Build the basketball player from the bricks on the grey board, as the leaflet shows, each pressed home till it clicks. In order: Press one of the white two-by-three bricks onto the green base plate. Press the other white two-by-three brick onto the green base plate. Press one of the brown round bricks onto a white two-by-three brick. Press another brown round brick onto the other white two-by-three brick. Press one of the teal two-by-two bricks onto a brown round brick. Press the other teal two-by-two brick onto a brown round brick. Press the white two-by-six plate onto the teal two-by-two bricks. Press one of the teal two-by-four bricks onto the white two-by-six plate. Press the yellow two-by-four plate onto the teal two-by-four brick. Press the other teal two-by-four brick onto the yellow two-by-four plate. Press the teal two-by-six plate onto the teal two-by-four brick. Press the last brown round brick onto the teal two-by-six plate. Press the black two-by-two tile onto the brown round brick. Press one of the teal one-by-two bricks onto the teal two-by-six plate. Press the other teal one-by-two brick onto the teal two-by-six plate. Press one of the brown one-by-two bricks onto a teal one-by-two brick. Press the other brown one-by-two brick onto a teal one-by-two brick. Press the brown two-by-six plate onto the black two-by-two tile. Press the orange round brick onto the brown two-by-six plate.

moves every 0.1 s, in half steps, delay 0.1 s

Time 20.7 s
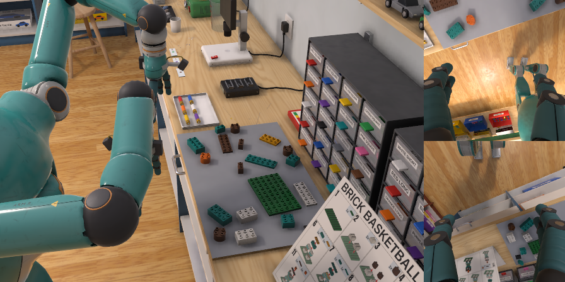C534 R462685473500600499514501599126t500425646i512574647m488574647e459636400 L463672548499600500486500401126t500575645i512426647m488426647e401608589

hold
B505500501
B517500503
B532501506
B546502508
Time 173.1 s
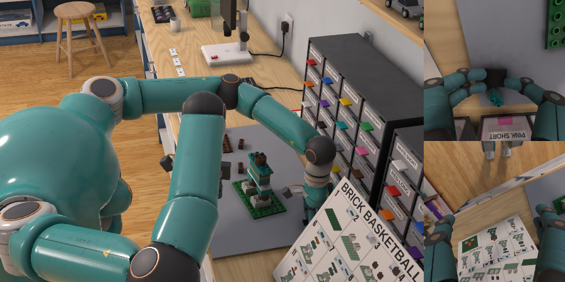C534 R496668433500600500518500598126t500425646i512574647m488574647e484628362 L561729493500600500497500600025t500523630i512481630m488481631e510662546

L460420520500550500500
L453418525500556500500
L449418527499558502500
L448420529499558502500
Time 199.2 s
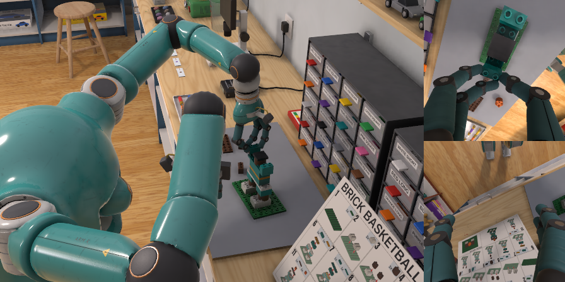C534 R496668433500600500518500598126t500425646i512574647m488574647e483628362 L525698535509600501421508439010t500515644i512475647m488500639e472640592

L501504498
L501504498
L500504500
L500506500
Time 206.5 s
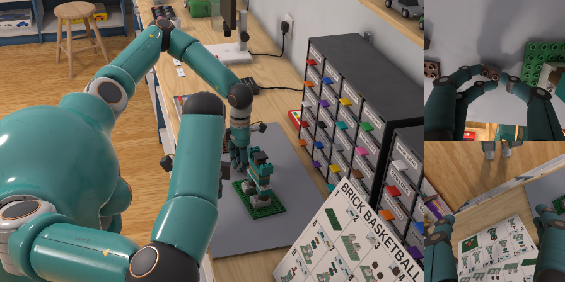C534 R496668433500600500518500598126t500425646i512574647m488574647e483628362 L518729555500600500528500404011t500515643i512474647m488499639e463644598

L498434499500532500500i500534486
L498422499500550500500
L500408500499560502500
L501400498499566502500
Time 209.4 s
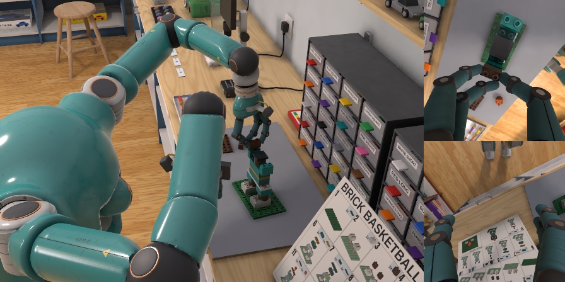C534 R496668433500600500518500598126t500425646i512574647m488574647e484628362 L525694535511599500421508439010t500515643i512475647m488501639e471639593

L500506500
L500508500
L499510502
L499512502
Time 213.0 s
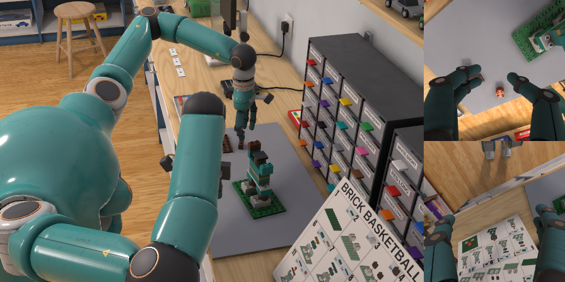C534 R496668433500600500518500598126t500425646i512574647m488574647e484628362 L522704563504600502464504407041t500529645i512471647m488471646e455636599

L492548584496450503500
L493546573496456503500
L495540552499468502500
L498530529500482500500
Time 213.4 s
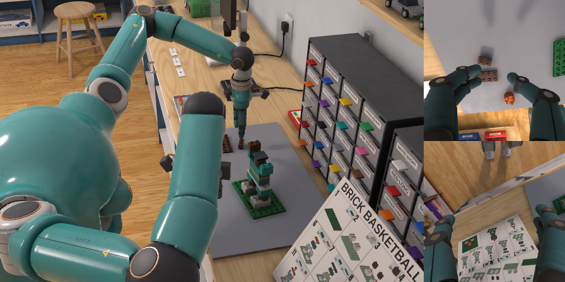C534 R496668433500600500518500598126t500425646i512574647m488574647e484628362 L520716583500600500504500400041t500529645i512471647m488471646e451635600

L499516511
hold
hold
hold
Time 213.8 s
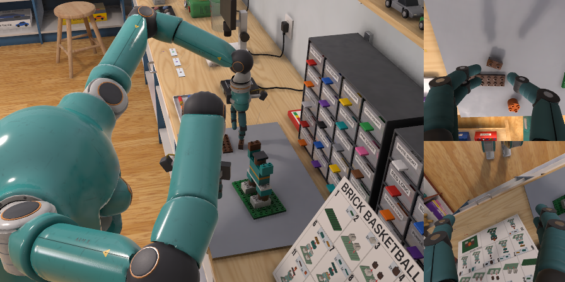C534 R496668433500600500518500598126t500425646i512574647m488574647e484628362 L520720587500600500512500401041t500529645i512471647m488471646e451636600

hold
L501514498
L501528498
L500538500
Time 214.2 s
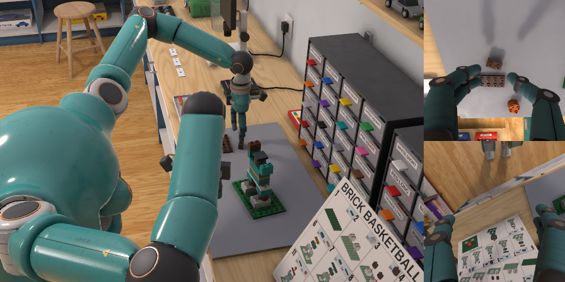C534 R496668433500600500518500598126t500425646i512574647m488574647e484628362 L520722586500600500512500401041t500529645i512471647m488471646e451636600

L502540501
L500536500
L500524500
L500512500
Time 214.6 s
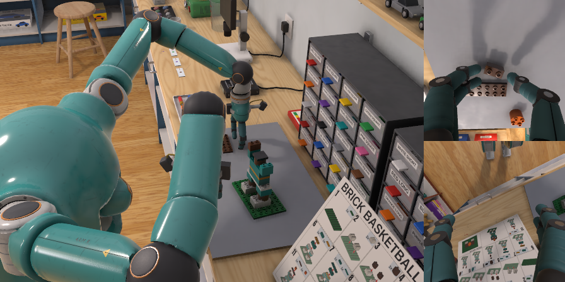C534 R496668433500600500518500598126t500425646i512574647m488574647e484628362 L520729586500600500512500401041t500529645i512471647m488471646e453639600

hold
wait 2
Lt500492500i500509500m500508500
L500500500t500489500i500512500m500511500
Lt500489500i500513500m500512500
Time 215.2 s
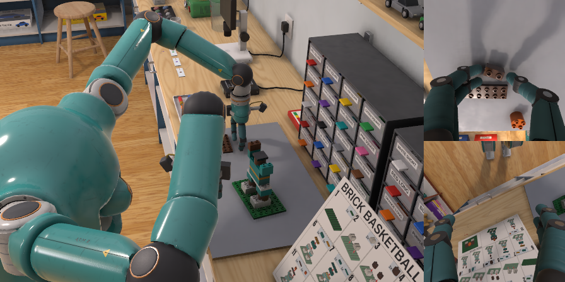C534 R496668433500600500518500598126t500425646i512574647m488574647e484628362 L520730586500600500512500401034t500526645i512475647m488475646e454639600

Lt500492500i500508499
Lt500491497i500508497m500504498
Lt500481491i500516493m500510495
Lt500474486i500523489m500515492
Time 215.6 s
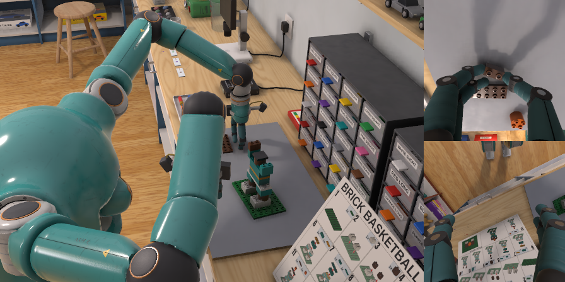C534 R496668433500600500518500598126t500425646i512574647m488574647e484628362 L520730586500600500512500401023t500521646i512478648m488484646e454639600

Lt500477488i500525489m500512494
L501488498499498502500t500478490i500530488m500509497
L500466496499496502500t500481491i500533487
L503440486500482500500t500481492
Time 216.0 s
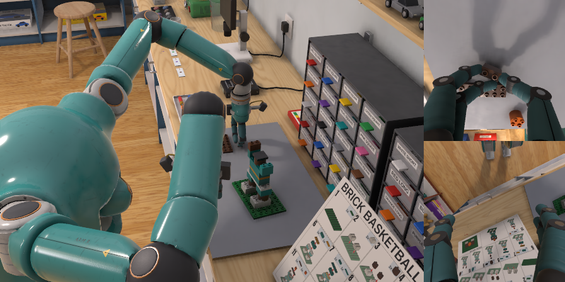C534 R496668433500600500518500598126t500425646i512574647m488574647e484628362 L520728586500600500513500401011t500514643i512474648m488498639e454639600

L504424471500462500500t500481491i500534486
L508414455500446500500
L511410445500436500500
L512408439500432500500
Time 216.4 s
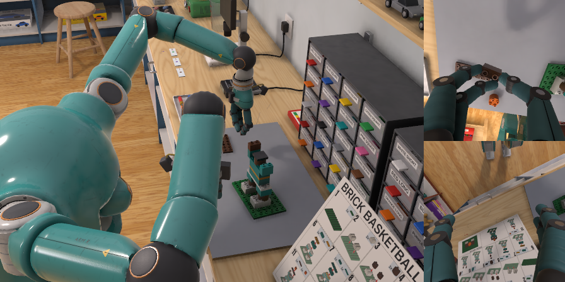C534 R496668433500600500518500598126t500425646i512574647m488574647e484628362 L521712579500600500542500409011t500515643i512474647m488499639e452636600

L513406437498432499500
L513410432498432499500
L513416428500430500500e543502487
L516428418499430502500
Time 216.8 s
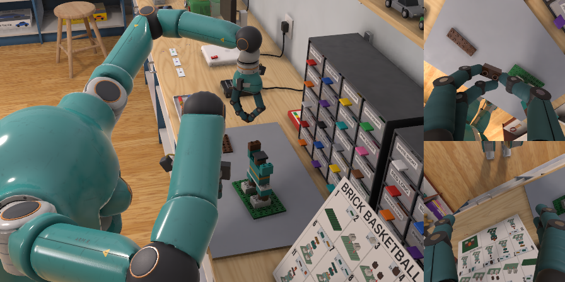C534 R496668433500600500518500598126t500425646i512574647m488574647e484628362 L524694567501600500577499436011t500515643i512474647m488499639e456636599

L520442407499430502500
L522462398499430502500
L522478394500432500500
L522492390500432500500e578506451
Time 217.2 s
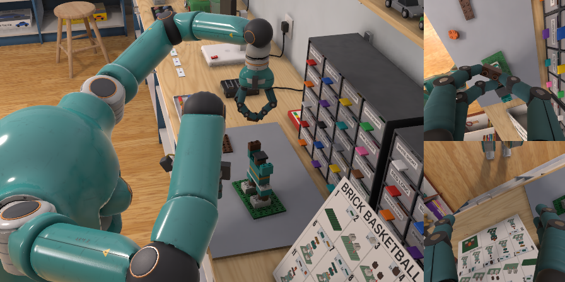C534 R496668433500600500518500598126t500425646i512574647m488574647e484628362 L528681545500600501599500488011t500515643i512474647m488499639e470637593

L523502388498430499500t500481492i500535486m500502499e578502442
L522514394498430499500
L520532402500434500500
L515546429500444500500
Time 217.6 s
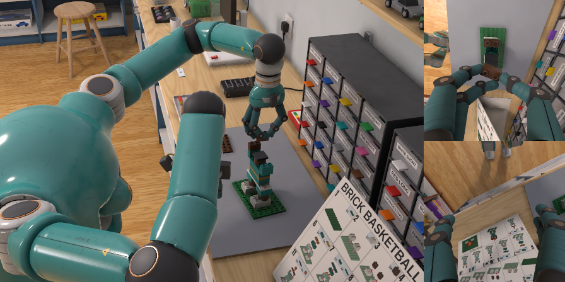C534 R496668433500600500518500598126t500425646i512574647m488574647e483628362 L533682522500600501593499537011t500515644i512475648m488500639e487639581

L510548464498462499500
L502540492498480499500
L497520501
L500504500500498500500
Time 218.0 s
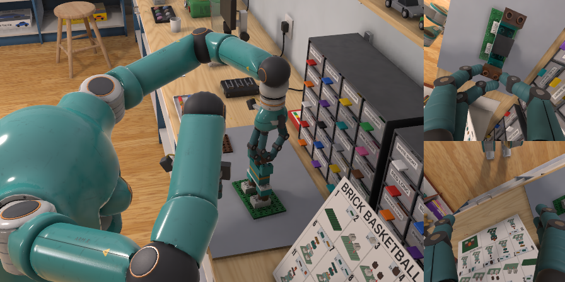C534 R496668433500600500518500598126t500425646i512574647m488574647e483628362 L534691515500600501581499558011t500516644i512475648m488500639e494643575

hold
hold
hold
L506504506498498512500
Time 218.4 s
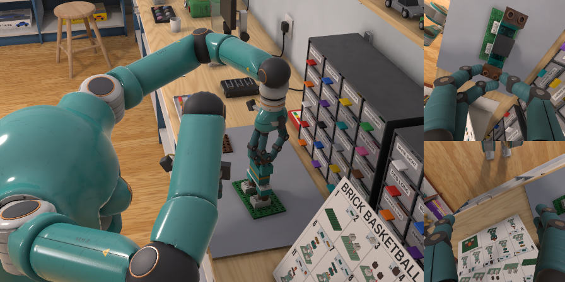C534 R496668433500600500518500598126t500425646i512574647m488574647e483628362 L535691514500600502581499558011t500516644i512475648m488501639e494643575

L511510508497496523500
L509512505498496517500
L504510502499498506500
hold
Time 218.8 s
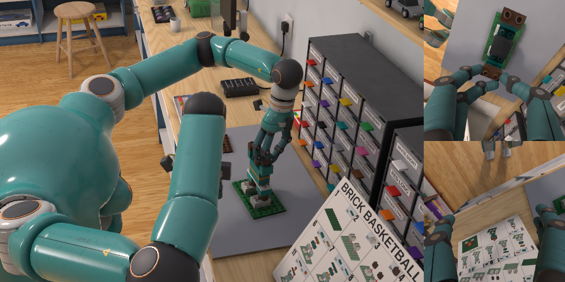C534 R497669433500600500518500598126t500425646i512574647m488574647e483628362 L536693515489599500579509560011t500516644i512475648m488501639e496644573

hold
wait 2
L500502500
hold
L499504502
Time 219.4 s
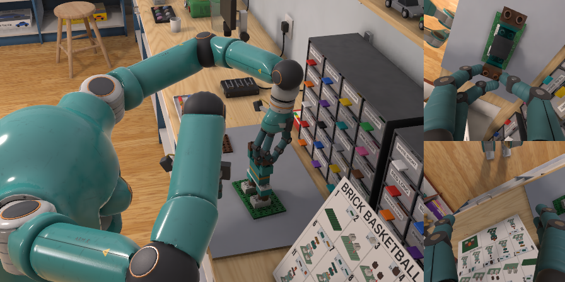C534 R496668433500600500518500598126t500425646i512574647m488574647e483628362 L536694516489599500579509560011t500516644i512475648m488501639e496645573

L500506500t500481492i500534485
L500506500
L500506500
L500508500
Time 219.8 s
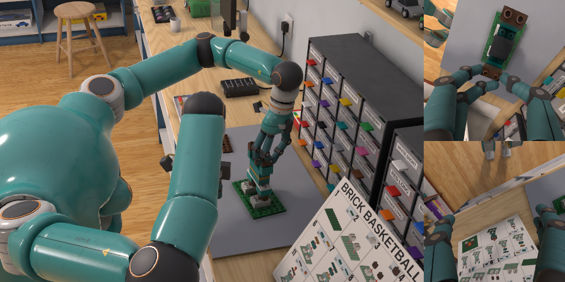C534 R496668433500600500518500598126t500425646i512574647m488574647e483628362 L536695516489599500579509560011t500516644i512475648m488501639e496645573

L499512502
L499512502
L499510502
L499512502
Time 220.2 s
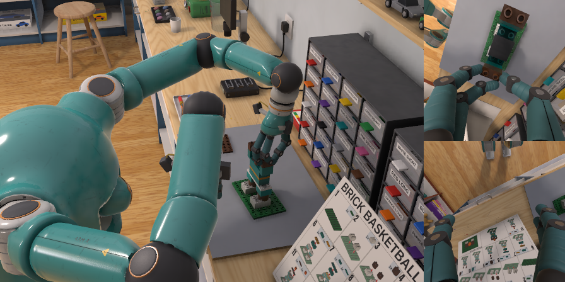C534 R496668433500600500518500598126t500425646i512574647m488574647e483628362 L536696516489599499579509560010t500516644i512475647m488501639e495646573

L499510502
L499508502
L500504500
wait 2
Lt500486495i500531487m500497502
Lt500502503i500511498m500485507
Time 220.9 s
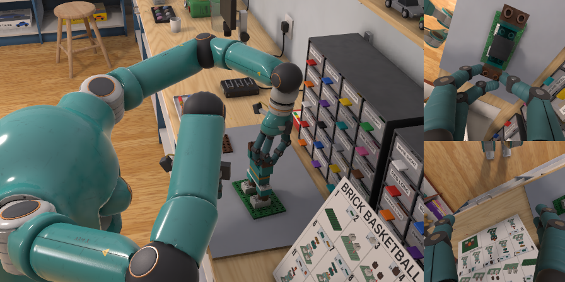C534 R496668433500600500518500598126t500425646i512574647m488574647e483628362 L536696516489599500579509560010t500515644i512475647m488501639e496646573

Lt500530508i500483505m500460514
Lt500550503i500458501m500438508
Lt500546500i500454499m500442501
Lt500532495i500469496
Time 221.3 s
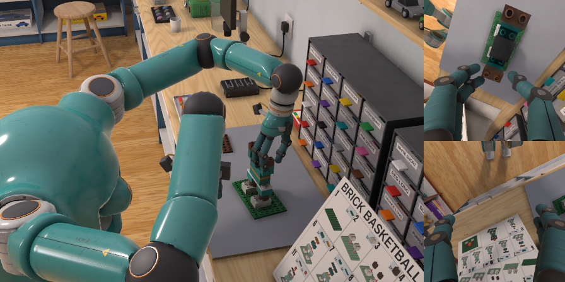C534 R496668433500600500518500598126t500425646i512574647m488574647e483628362 L536696516489599500579509560061t500541652i512460652m488465652e496646573

Lt500516496i500484496m500482495
Lt500509496m500493497
hold
L499488502500502500500t500493499i500507499m500507499
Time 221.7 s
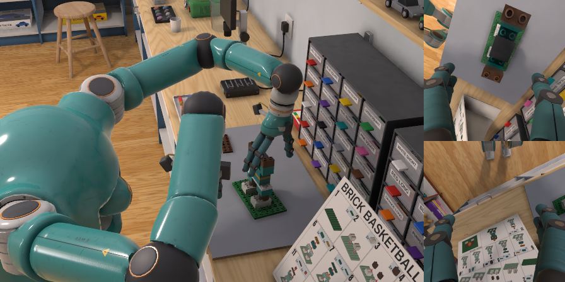C534 R496668433500600500518500598126t500425646i512574647m488574647e483628362 L536696516489599500579509560126t500573647i512428648m488428647e496646573

L499468502501504498500t500488500i500511499m500511500
L493450517499508497500t500487500i500510499m500511500
L484446543499512497500t500491499i500510499m500511499
L474456570499512497500t500494500i500511500m500511500
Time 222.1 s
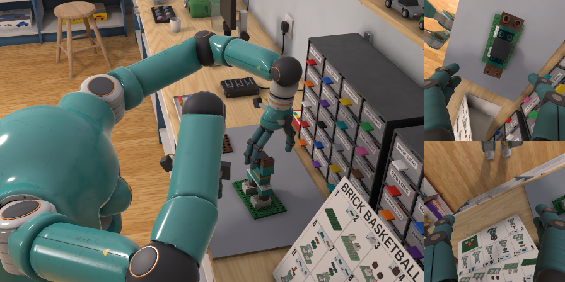C534 R496668433500600500518500598126t500425646i512574647m488574647e483628362 L535690517490599500581508558109t500563646i512437647m488437647e495643574

L469474585501512498500t500495500i500512500m500511500
L467490593501514498500t500495500i500512500m500512500
L467498593499514497500t500493500i500512496m500512496
L467502593500514496500t500492500i500512492m500512492
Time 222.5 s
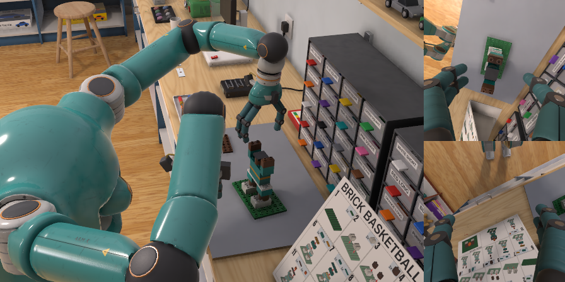C534 R496668433500600500518500598126t500425646i512574647m488574647e483628362 L529684534492600501587507550088t500556646i512451647m488451647e482640585

L467508593502514496500t500492500i500513485m500513485
L468518591501514498500t500491497i500512488m500511488
L468530590499514497500t500491493i500509492m500509492
L470544583499514497500t500491490i500503497m500503497
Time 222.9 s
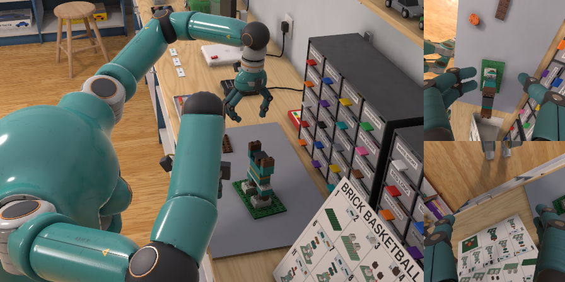C534 R496668433500600500518500598126t500425646i512574647m488574647e483628362 L523685552494600501591505541065t500548646i512466636m488466636e465637596

L473556576499512497500t500488486i500503499m500503499
L475566568501512498500t500489490
L478572563501514498500t500493498
L480576559500514496500t500497504i500507498m500507498
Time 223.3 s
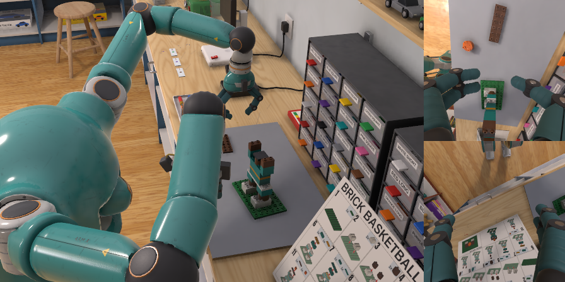C534 R496668433500600500518500598126t500425646i512574647m488574647e483628362 L517695569496600501595503532044t500534633i512472631m488472631e450633599

L480578559500514496500t500504502i500500501m500501500e470500505
L479578557499514497500t500501497i500499500m500499500e478502504
L483574554499514497500t500499496
L482566547499510497500
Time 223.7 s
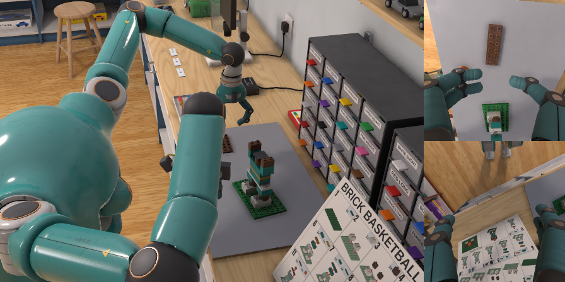C534 R496669433500600500518500598126t500425646i512574647m488574647e484628362 L512714583499600500598501521040t500532632i512474631m488475630e444632600

L489554530499506497500t500498499i500499500
L494536515
L498516504500502500500
L500502500
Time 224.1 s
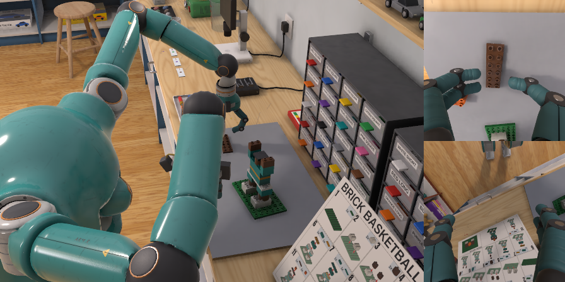C534 R496668433500600500518500598126t500425646i512574647m488574647e483628362 L509725590500600500599500516039t500529630i512473630m488473630e444632600

hold
hold
L500512500
L500526500
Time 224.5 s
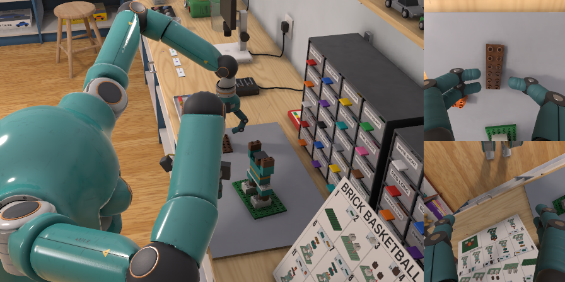C534 R496668433500600500518500598126t500425646i512574647m488574647e484628362 L509726590500600500599500515038t500529630i512473630m488473630e444632600

L500538500502500501500
L500540500
L501534498
L500524500
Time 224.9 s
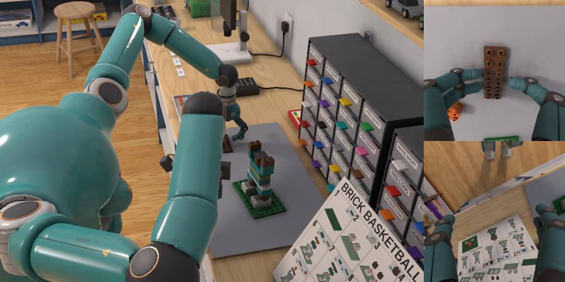C534 R496668433500600500518500598126t500425646i512574647m488574647e484628362 L509733590500600500599500515038t500529630i512473630m488473630e447635601

hold
L500504500
L500500500
hold
Lt500496500i500504500m500504500
Lt500488500i500511500m500511500
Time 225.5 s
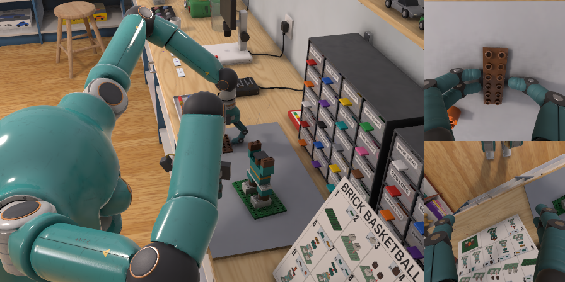C534 R496668433500600500518500598126t500425646i512574647m488574647e484628362 L509736590500600500599500515038t500529630i512473630m488473630e448636601

Lt500498499i500501500m500501500
Lt500500499i500502500m500502500
Li500501499m500501499
Lt500497499i500505499m500505499
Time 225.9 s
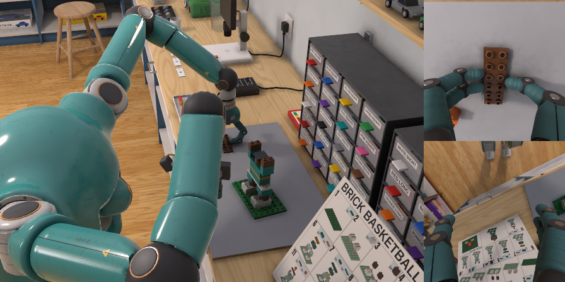C534 R496668433500600500518500598126t500425646i512574647m488574647e484628362 L509736590500600500599500515030t500524629i512477631m488477631e448636601

Lt500494498i500507498m500507498
hold
Li500504499m500504499
Lt500498500i500502500m500502500
Lt500498499
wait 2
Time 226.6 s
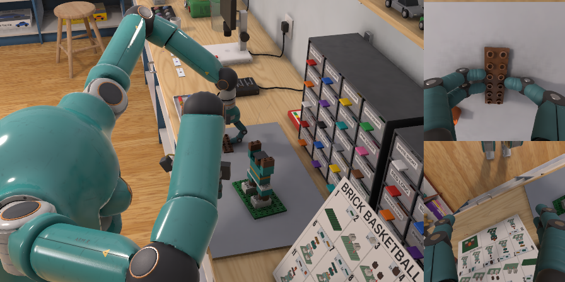C534 R496668433500600500518500598126t500425646i512574647m488574647e484628362 L509736590500600500599500515026t500523629i512480630m488480630e448636601

L500500500
L500492500
L502470496t500496499i500503499m500503499
L504448488500498500500i500503499m500503499
L508426472500496500500t500496499m500504499
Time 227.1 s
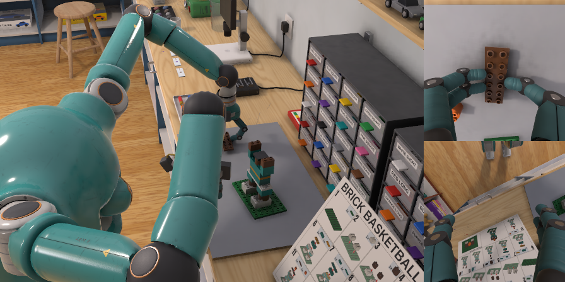C534 R496668433500600500518500598126t500425646i512574647m488574647e484628362 L509731590500600500599500515025t500523629i512481630m488481630e447635601

L510412455500494500500t500495499i500504499
L514406444500494500500t500494498m500505499
L515408442500494500500i500505498m500505498
L516410440500494500500t500493497i500506498m500506498
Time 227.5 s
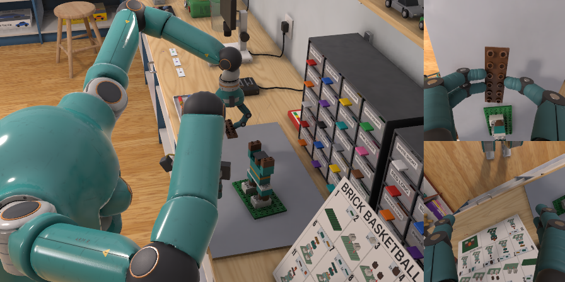C534 R496668433500600500518500598126t500425646i512574647m488574647e484628362 L511715581500600501598500519025t500523630i512481631m488481631e444631600

L516414436499494502500
L519420429499492502500t500492496i500507497m500507497
L522432419500492500500
L526450408500494500500
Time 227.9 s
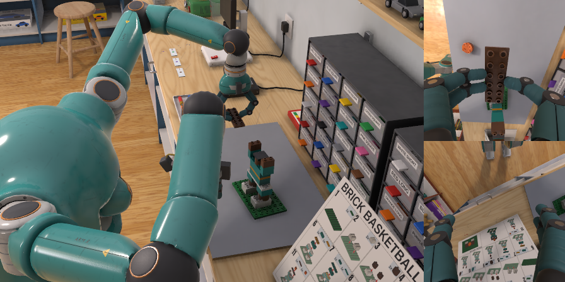C534 R496668433500600500518500598126t500425646i512574647m488574647e484628362 L515695566500600501597500524025t500523630i512481631m488481631e448632599

L527466401499494502500e580520481
L528482395499494502500
L529492393500494500500
L528504395498494499500
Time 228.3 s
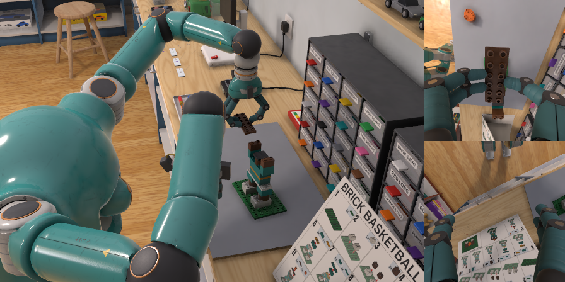C534 R496668433500600500518500598126t500425646i512574647m488574647e484628362 L521688544499600501596500529025t500523630i512481631m488481631e465636595

L527508401498494499500
L520514424
L512520452500496500500
L504516480
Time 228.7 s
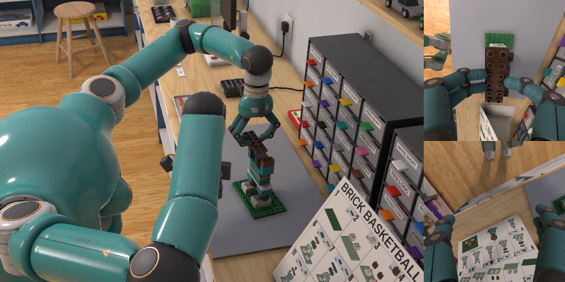C534 R496668433500600500518500598126t500425646i512574647m488574647e484628362 L526690527500600501595500532025t500523630i512481631m488481631e482641586

L501508494
hold
hold
L509500505497500501500
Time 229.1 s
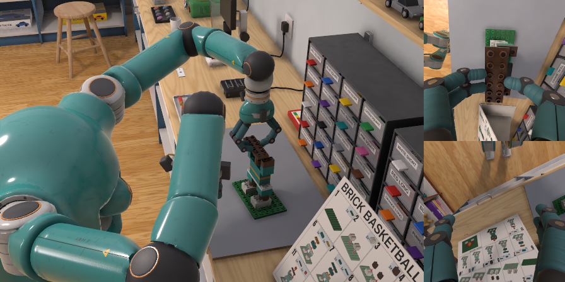C534 R496668433500600500518500598126t500425646i512574647m488574647e484628362 L527692524500600501594500533025t500523630i512481631m488481631e484642584

L517500507497500505500
L519500508497498505500
L516502504498498504500
L510504503
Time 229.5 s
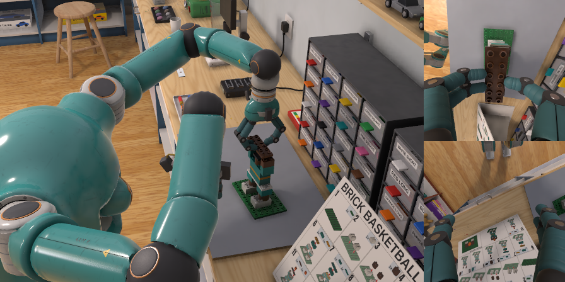C534 R496668433500600500518500598126t500425646i512574647m488574647e484628362 L530692525497600499594503534025t500523630i512481631m488481631e485643584

L504506502
L500506500
L500506500
L500506500
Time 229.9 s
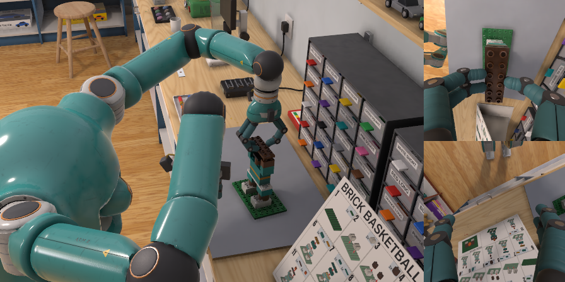C534 R496668433500600500518500598126t500425646i512574647m488574647e484628362 L531693525497600499594503534025t500523630i512481631m488481631e486643583

L500506500
L500504500
L500504500
L500506500
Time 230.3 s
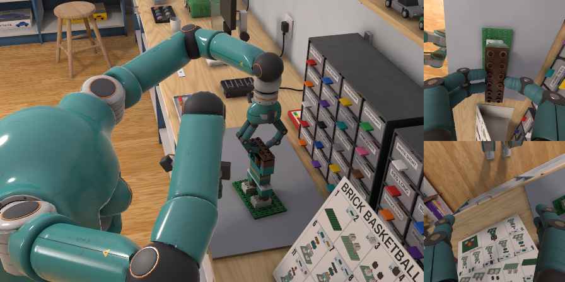C534 R496668433500600500518500598126t500425646i512574647m488574647e484628362 L531694525497600499594503534025t500523630i512481631m488481631e486644583

L500508500
hold
hold
L500504500
L500502500
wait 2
Lt500495498i500503499m500504499
Lt500500499i500501500m500501500
Lt500502500i500498500m500498500
Lt500503500i500497500m500497500
Lt500504500i500495500m500495500
